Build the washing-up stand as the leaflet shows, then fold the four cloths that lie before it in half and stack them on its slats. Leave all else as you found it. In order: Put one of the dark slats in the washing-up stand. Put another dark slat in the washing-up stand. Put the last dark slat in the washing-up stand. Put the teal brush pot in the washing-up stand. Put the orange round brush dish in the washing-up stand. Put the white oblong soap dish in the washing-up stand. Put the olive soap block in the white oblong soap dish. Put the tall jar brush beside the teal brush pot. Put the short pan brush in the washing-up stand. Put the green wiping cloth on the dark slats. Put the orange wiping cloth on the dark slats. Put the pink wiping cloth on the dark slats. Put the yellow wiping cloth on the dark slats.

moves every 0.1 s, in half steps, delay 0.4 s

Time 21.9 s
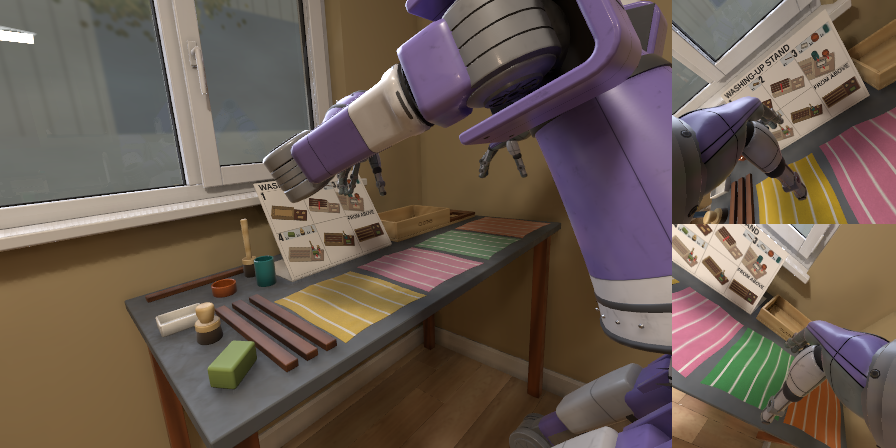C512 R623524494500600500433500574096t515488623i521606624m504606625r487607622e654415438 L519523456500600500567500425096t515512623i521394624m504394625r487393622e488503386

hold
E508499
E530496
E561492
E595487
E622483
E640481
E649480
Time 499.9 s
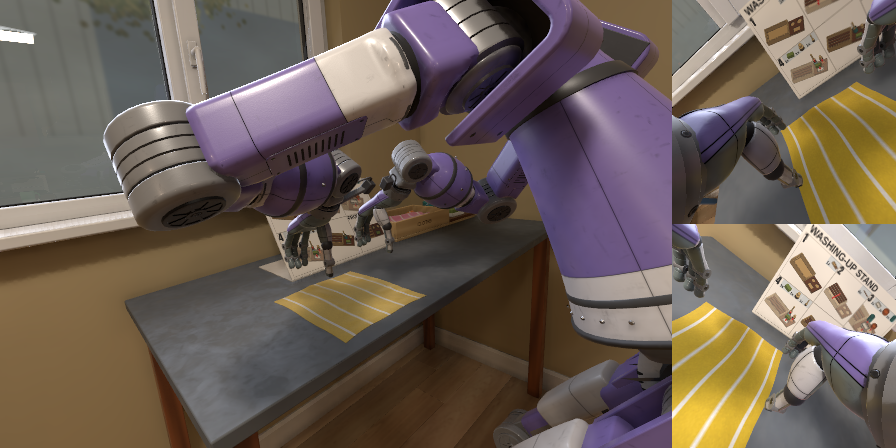C512 R521555441499600501433499575076t515501624i521592626m504592625r487593622e599536457 L487555411500600501567501426076t515499625i521408626m504408626r488407621e467500325

R499540499 L496540499
R500548497500502500500 L496548499500502500500
R500550500 L497552497
R500550500 L497550497
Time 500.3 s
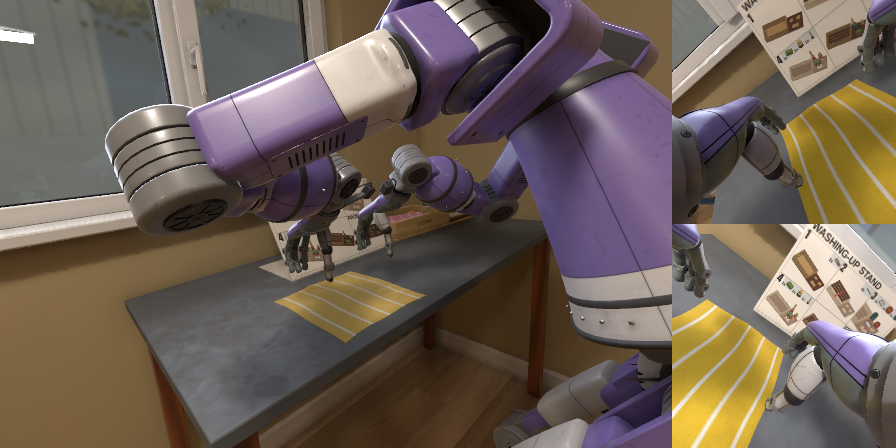C512 R521558441499600501433499575076t515501624i521592626m504592625r487593622e600537457 L487558410500600501567501426076t515499625i521408626m504408626r488407621e467501325

R500542500e514504496 L499542499
R500534497e508502497 L499532499
R499522499 L497522500
R500514500 L499514499
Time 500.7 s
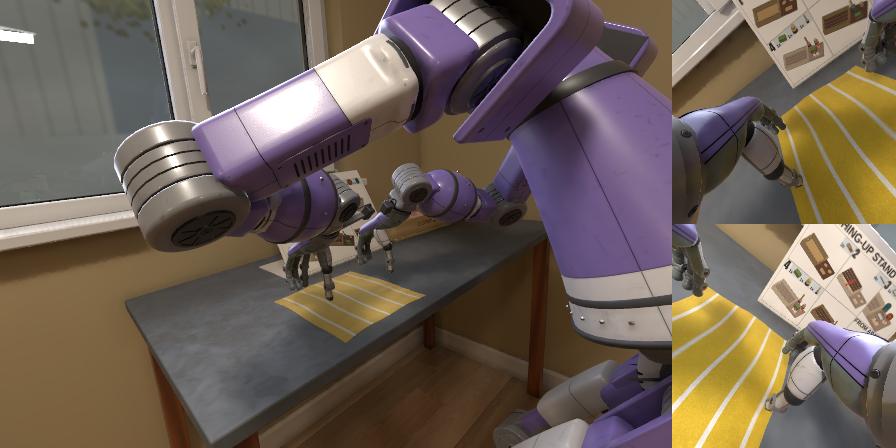C512 R521568441500600501434499575076t515501624i521592626m504592625r487593622e603539454 L486568410500600501566501425076t515499625i521408626m504408626r488407621e468504325

R500512500 L500512500
R500514500 L500512500
R500512500 L500512500
R500510500 L500510500
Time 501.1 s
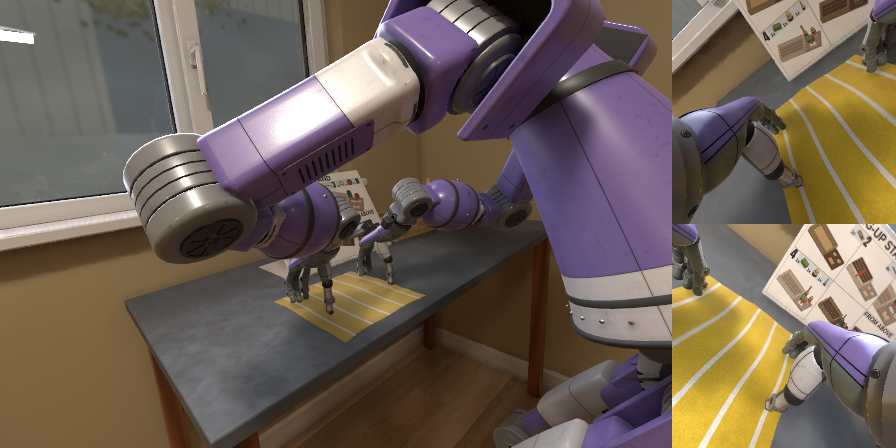C512 R521574441499600501434499575076t515501624i521592626m504592625r487593622e606540453 L486575410500600501566501425076t515499625i521408626m504408626r488407621e470507325

R500506500 L500508500
R500504500 L500504500
hold
Lt500498500i500501500m500501500r500504500
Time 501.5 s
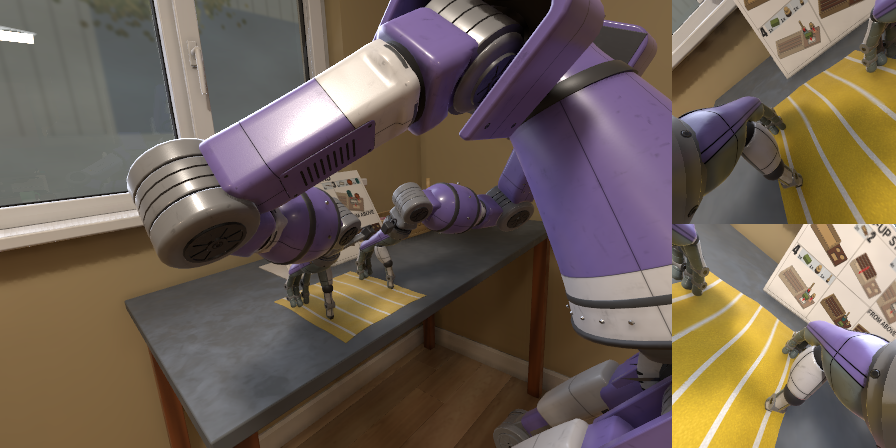C512 R521577441499600501434499575076t515501624i521592626m504592625r487593622e606541453 L486577410500600501566501425076t515499625i521408626m504408626r488407621e470508325

Lt501492500i500504500m500503499r500505500
Lt501487500i500507500m500505499r500505500
L500502500i500507500m500505500r500504500
R500502500 Lt501492500m500504500r500504500
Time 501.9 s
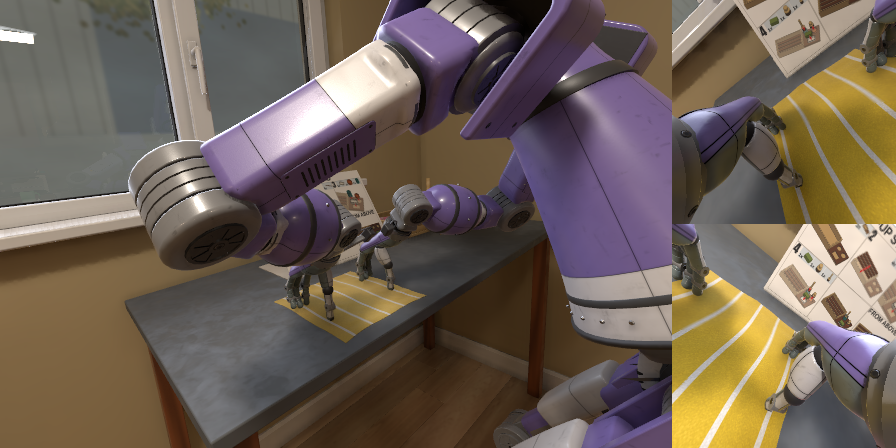C512 R521578441499600501434499575076t515501624i521592626m504592625r487593622e607541452 L486578410500600501566501425076t515499625i521408626m504408626r488408621e470509325

Lt500495500m500504500r500505500
Lt500497500r500505500
Rt500505500i500497500m500495500r500496500 Lt500491499i500505499m500505500r500504500
Lt501480498i500511499m500507500r500503500
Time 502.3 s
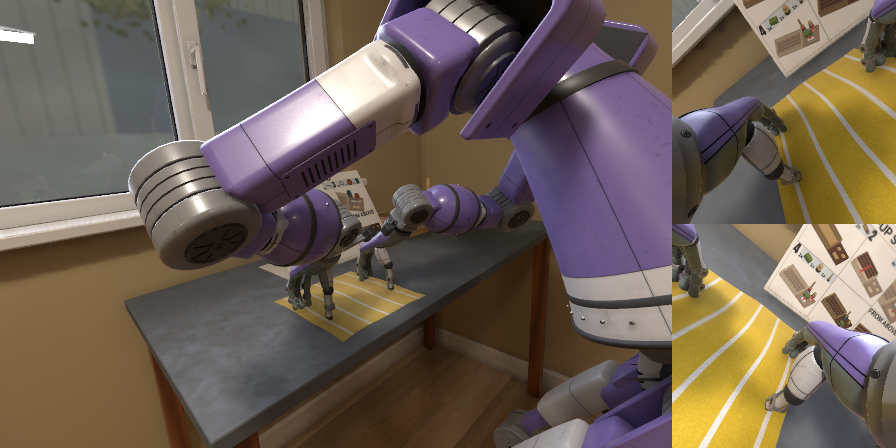C512 R521578441499600501434499575076t515501624i521592626m504592625r487593622e607541452 L486578410500600501566500425064t515492625i521415626m504413625r488414621e470509325

Rt500506500i500497500m500495500r500496500 Lt502471495i499516498m500510499r500503500
Rt500506500i500497500m500495500r500495500 Lt502472494i499516498m500512498r500506500
Ri500497500m500495500 Lt502480494i500515497m500513498r500510500
Rt500506500i500496500m500495500r500495500 Lt501488496i500512498m500511499r500511500
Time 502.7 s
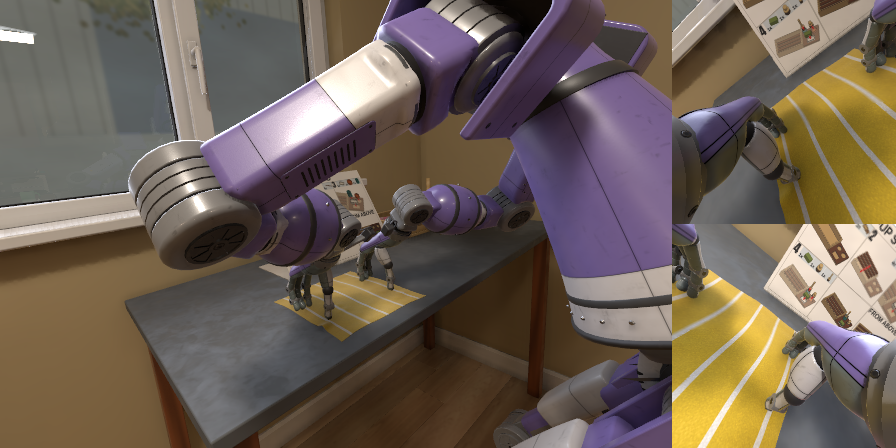C512 R521578441499600501434499575074t515502624i521590626m504591625r487591622e607541452 L486578410500600501566500425056t515489624i521419625m504417625r488419621e470509325

Rt500506500m500495500r500495500 Lt498515505i501494502m500498502r500501500
Rt500506500i500496500m500495500r500495500 Lt498514506i500496503m500500502r500502500
Rt500506500i500496500m500495500r500495500 Lt498510506m500502502r500504500
Rt500506500i500496500m500495500r500495500 Lt499500502m500503501r500505500
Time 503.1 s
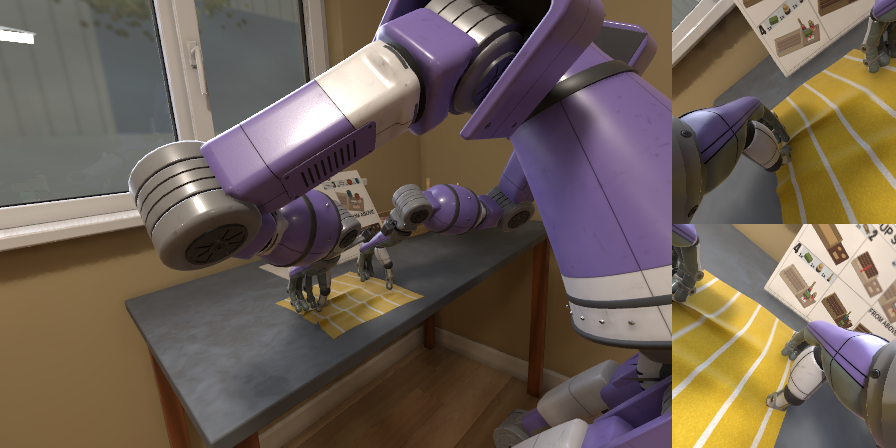C512 R521578441499600501434499575066t515506624i521587626m504587625r487585622e607541452 L486578410500600501566501425007t517457618i521439622m504432623r488428621e470509325

Ri500496500m500495500r500495500 Lt500496500i500503500m500504500r500505500
R500500500t500505500i500495500m500495500r500495500 L500500500t500494500i500504501m500505500r500505500
Rt500505500i500495500m500495500r500495500 Li500504500m500505500
Rt500505500i500495500m500495500r500494500 Lt500495500i500505500m500505500r500505500
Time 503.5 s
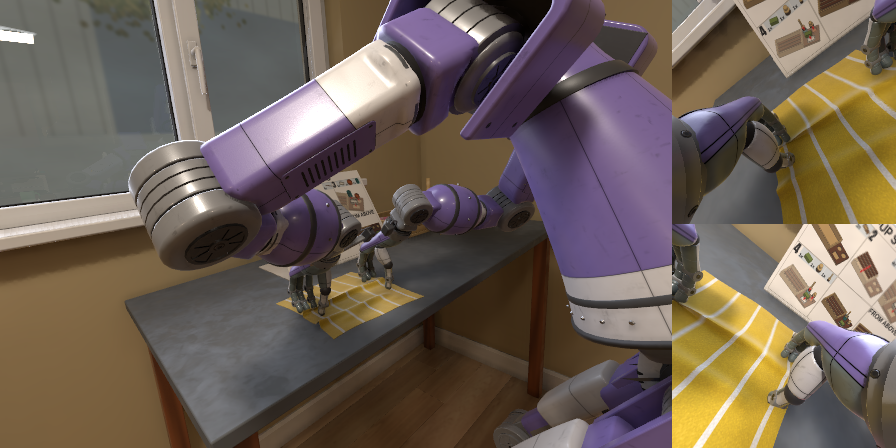C512 R521578441499600501434499575058t515509624i521582626m504583625r488579622e607541452 L486578410500600501566501425020t515469624i521436625m504434625r488433621e470509325

Rt500505500i500494500m500495500r500494500 Lt500495500i500506500m500505500r500505500
Rt500505500i500494500m500495500r500494500 Lt500494500m500505500r500505500
Rt500505500i500494500m500495500r500494500 Lt500494500i500506500m500506500r500505500
Rt500505500i500493500m500495500r500494500 Lt500492499i500507499m500506499r500505500
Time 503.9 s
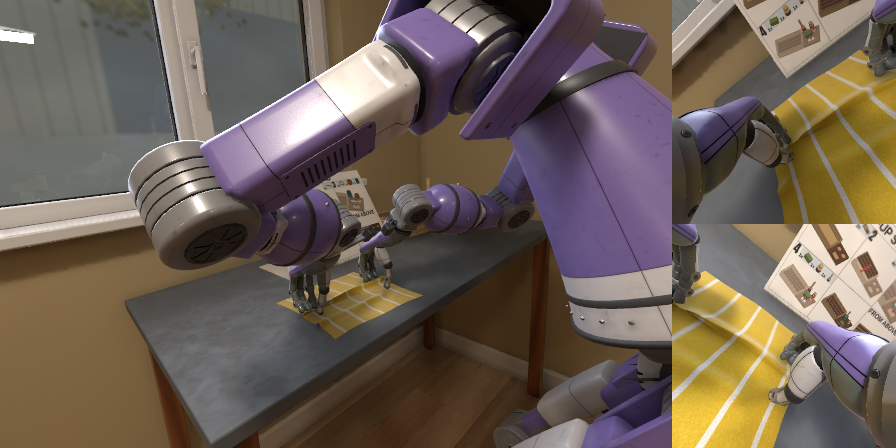C512 R521578441499600501434499575049t515513624i521577626m504578625r488572622e607541452 L486578410500600501566501425010t515464625i521440626m504439626r488438621e470509325

Rt500505500i500493500m500495500r500494500 Lt500493499i500508498m500507499r500505500
Rt500505500i500493500m500495500r500494500 L501504499t500493499i500508498m500507499r500505500
Rt500506500i500493499m500495500r500494500 Lt500496499i500505499m500503499r500505500
Rt500506500i500492499m500495500r500494500 Lt501484495i499509497m500507497r500504500
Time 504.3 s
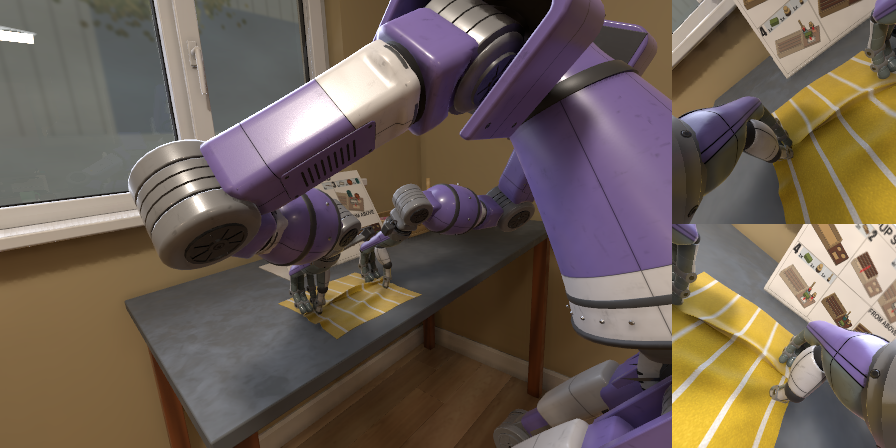C512 R521578441499600501434499575038t515517624i521570626m504572625r488565622e607541452 L486577410500600501566501425001t515460625i521445627m504444626r488445622e470509325

Rt500506500i500493500m500495500r500494500 L500506497t503472489i498515494m501511495r500503500
Rt500507500i500495500m500494500r500494500 Lt504465485i498518492m501513494
Rt500508500i500494500m500494500r500494499
Rt500509499i500493499m500494499r500494499 Lt505467485
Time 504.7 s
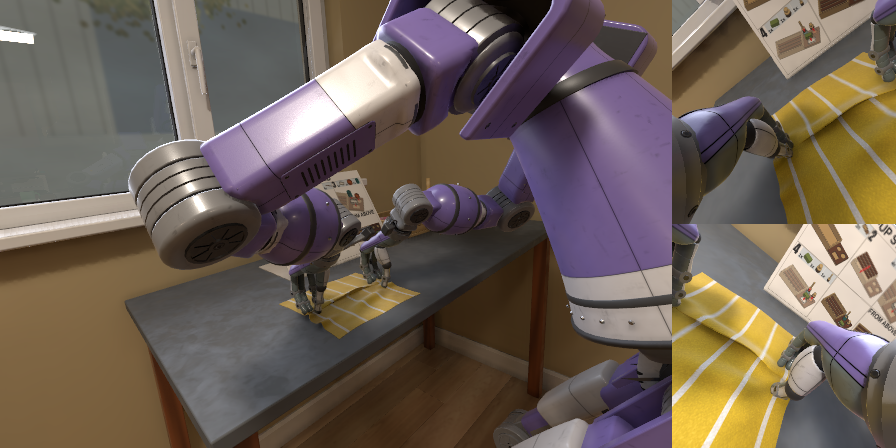C512 R521578441499600501434499575027t515521625i521562626m504565626r487557622e607541452 L486577410499600501566501425000t515459626i521450625m504446627r488451622e470509325

Rt500505499i500493499m500494499
Ri500493499m500495500
Rm500495500
Rm500494500
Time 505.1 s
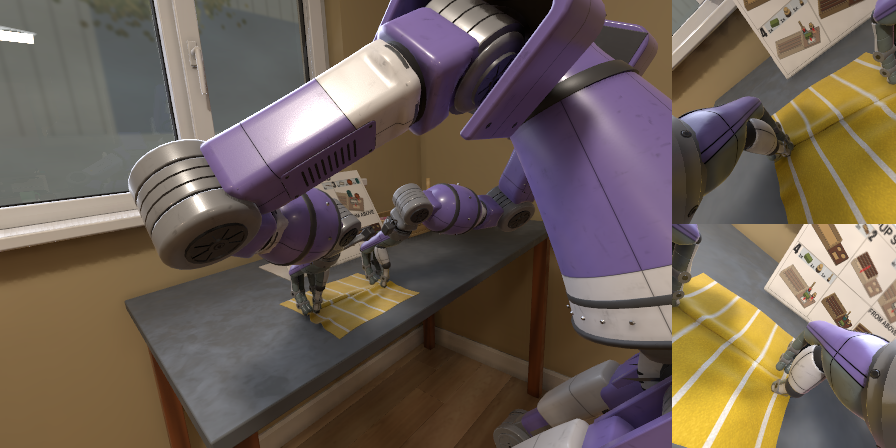C512 R521577441499600501434499575016t515525625i521555626m504559626r487550622e607541452 L486577410499600501566501425000t512456625i521452625m503446627r488453622e470508325

Rm500493499
Rm500493499
Rt501513497i500496498m500496497
Rt502524493i499490496m501493496
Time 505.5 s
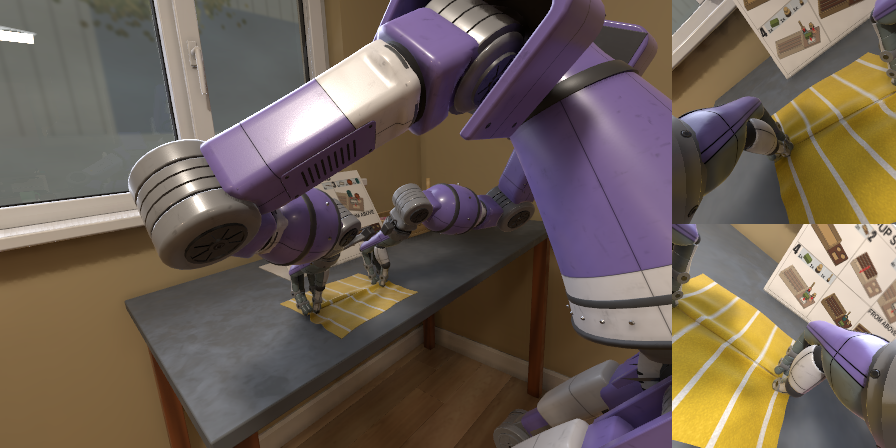C512 R521577441499600501434499575008t515528625i521547625m504554626r487547621e607541452 L486577410499600501566501425000t512456625i521452625m502446627r488453622e470508325

Rt503532488i498486493m501491494
hold
Rm501490495
Rt503530488
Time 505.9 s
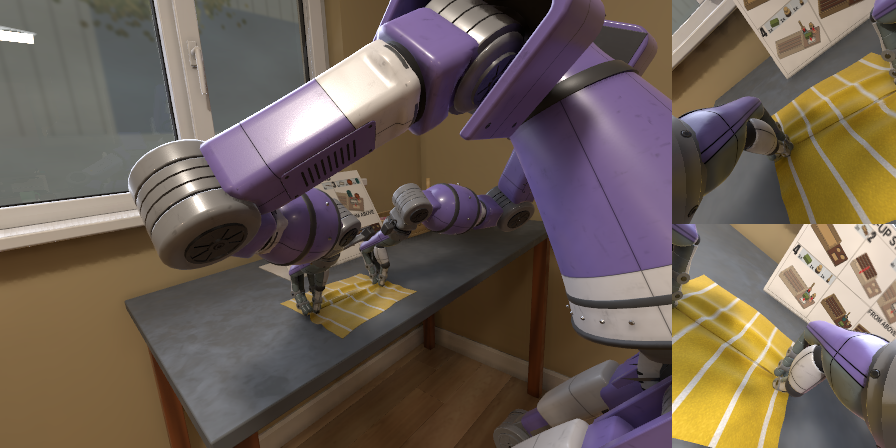C512 R521577441499600501434499575003t515530624i521544623m504551626r487547621e606541452 L486577410499600501566501425000t512456625i521452625m502446627r488453622e470508325

Rm501490495
hold
Rm501489495
Rt503530488
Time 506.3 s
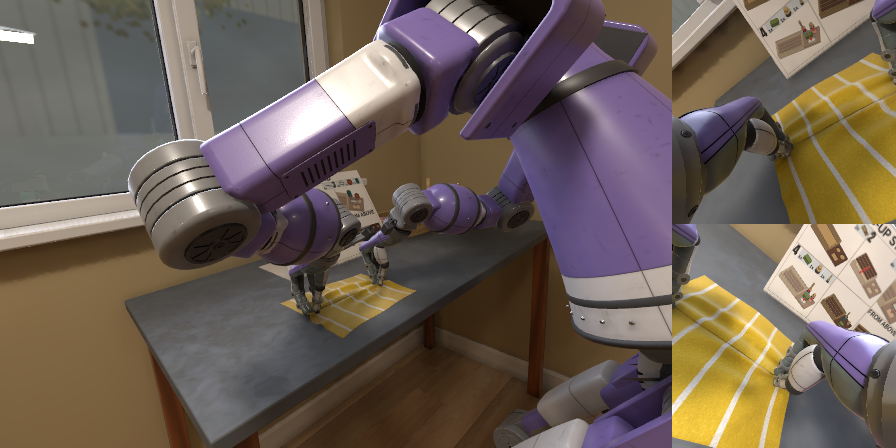C512 R521577441499600501434499575000t516532624i521545624m504551626r487547621e606541452 L486577410499600501566501425000t512456625i521452625m502446627r488453622e470508325

R503502500 L501502499
R501498499 L501498499
R500490500 L500490500
R500482500m500489494 L500482500
R500472500t503531487 L500472500
R500466500 L500466500
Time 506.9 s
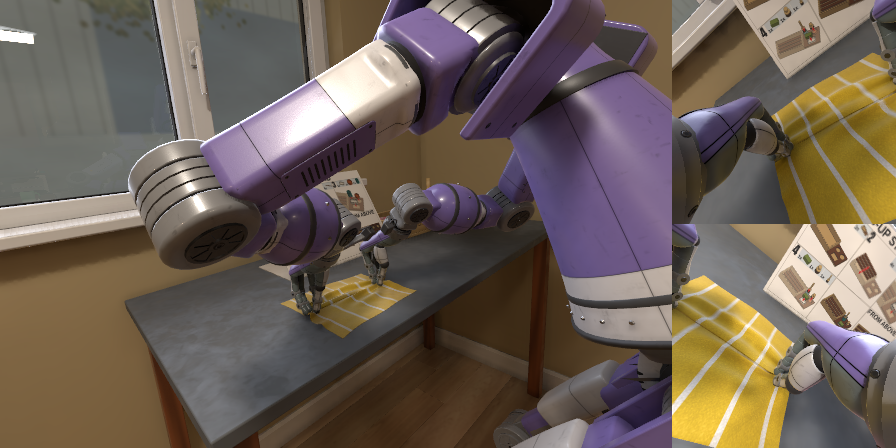C512 R521577441499600501434499575000t516533625i521545624m505551626r487547621e606541452 L486577410500600501566501425000t512456625i521452625m502446627r488453622e470508325

R500464500 L499466499
R500466500 L499468499
R500472500 L500472500
R501480501 L500478500
